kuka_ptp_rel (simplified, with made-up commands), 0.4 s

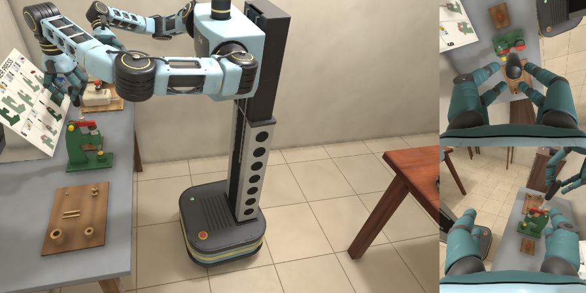R joints 34 57 -21 111 122 -80 25, 421 -142 1102, -7 89 -46, 98 16 15, 112, tips 19 -66 131, 19 66 131, -19 66 131, -19 -66 131. L joints 97 13 -80 66 -89 104 -148, 541 46 1093, 0 0 -100, -93 37 0, 37, tips 18 25 131, 19 -28 131, -19 -17 129, -19 17 129. Torso joints 716. Base. Camera 352 908 1574, -25 -71 -66, -95 30 4

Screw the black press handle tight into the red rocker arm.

L: PTP_REL {A1 -0.26, A2 2.15, A3 0.17, A4 5.10, A5 0.78, A6 -0.32, A7 41.00}
L: GRIP(35.9)
L: SET_thumb({thumb_x 0.0, thumb_y -1.5, thumb_z 0.3})
L: SET_index({index_x 0.0, index_y 1.5, index_z -0.3})
L: SET_middle({middle_x 0.0, middle_y -1.4, middle_z 0.5})
L: SET_ring({ring_x 0.0, ring_y 1.4, ring_z 0.5})
